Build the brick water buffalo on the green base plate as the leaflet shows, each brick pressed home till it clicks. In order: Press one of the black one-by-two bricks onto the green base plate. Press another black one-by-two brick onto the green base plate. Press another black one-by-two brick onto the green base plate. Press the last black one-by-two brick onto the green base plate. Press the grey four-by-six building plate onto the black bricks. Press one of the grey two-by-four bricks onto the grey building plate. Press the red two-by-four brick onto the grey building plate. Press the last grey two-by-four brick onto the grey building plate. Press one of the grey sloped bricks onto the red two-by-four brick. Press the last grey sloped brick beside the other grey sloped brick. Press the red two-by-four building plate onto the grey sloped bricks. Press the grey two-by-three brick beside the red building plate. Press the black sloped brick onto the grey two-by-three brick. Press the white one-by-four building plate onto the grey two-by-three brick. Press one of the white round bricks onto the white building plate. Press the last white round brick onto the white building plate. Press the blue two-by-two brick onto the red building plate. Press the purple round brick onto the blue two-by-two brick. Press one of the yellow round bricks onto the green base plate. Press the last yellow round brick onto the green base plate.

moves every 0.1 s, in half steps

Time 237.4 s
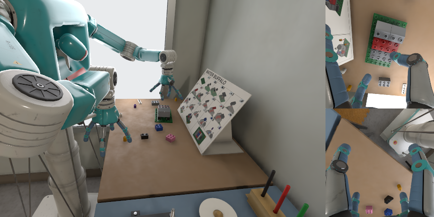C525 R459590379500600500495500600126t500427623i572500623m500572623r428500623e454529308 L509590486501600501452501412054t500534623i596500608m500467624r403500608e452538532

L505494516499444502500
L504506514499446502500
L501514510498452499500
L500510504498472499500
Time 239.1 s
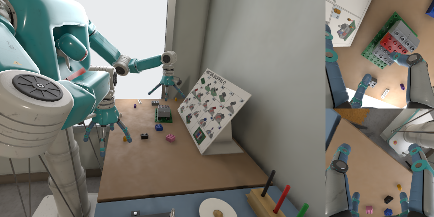C525 R459590379500600500495500600126t500427623i572500623m500572623r428500623e454529308 L510592490499600500494500400054t500534623i596500608m500467624r403500608e445556516

hold
hold
hold
L492504518t500491500m500509500
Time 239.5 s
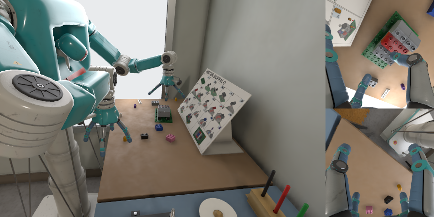C525 R459590379500600500495500600126t500427623i572500623m500572623r428500623e454529308 L510592490500600500494500400053t500533623i596500608m500467624r403500608e445556516

L484512541t500487500m500513500
L472522562500494500500t500487500m500513500
L465528575500488500500t500497499m500505498
L460526581498480499500t500492497i497500502m500513495r503500503
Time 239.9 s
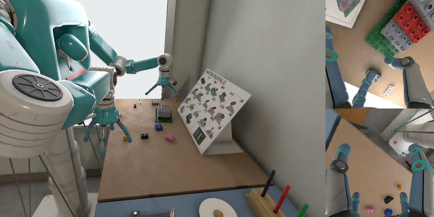C525 R459590379500600500495500600126t500427623i572500623m500572623r428500623e454529308 L505597502500600500499500400029t500521623i596500608m500479623r403500608e438559523

L459520582499476497500t500497499i500500501m500505499r501500500
L464512576501476498500t500491497i498500502m500511496r502500502
L471506564500480500500t500489495i497500503m500515493r504500503
L483512543500486500500t500501501i501500499m500499501r498500498
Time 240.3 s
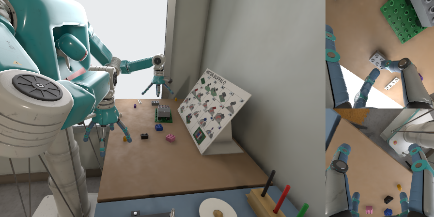C525 R459590379500600500495500600126t500427623i572500623m500572623r428500623e454529308 L497600520501600499517499401004t500510619i593500611m500493618r408500612e428563531

L491518525500492500500t500499500i499500501m500503499r499500499
L494514510t500507504i503500498m500489505r496500497
Lm500492504
hold
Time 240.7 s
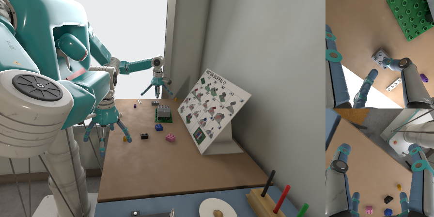C525 R459590379500600500495500600126t500427623i572500623m500572623r428500623e454529308 L496603522501600499519499402019t500517623i595500609m500485622r404500609e425563532

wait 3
Li502500498
L499496497
hold
hold
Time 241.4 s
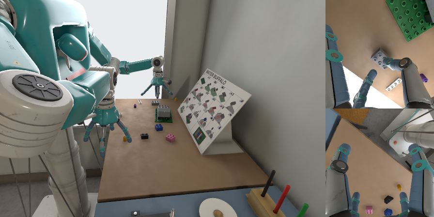C525 R459590379500600500495500600126t500427623i572500623m500572623r428500623e454529308 L496603521501600499519499402021t500517623i595500610m500483623r405500609e426563532

hold
L497518501502500501500
L497536501
L498532499
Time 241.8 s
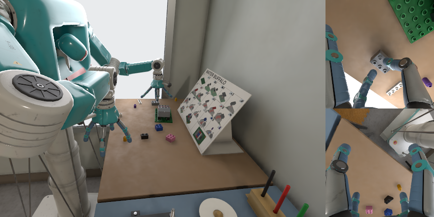C525 R459590379500600500495500600126t500427623i572500623m500572623r428500623e454529308 L496608521500600500519500402021t500517623i595500610m500483623r405500609e425564531

L498520499500502500500
L498510499
L499504502
L499500502
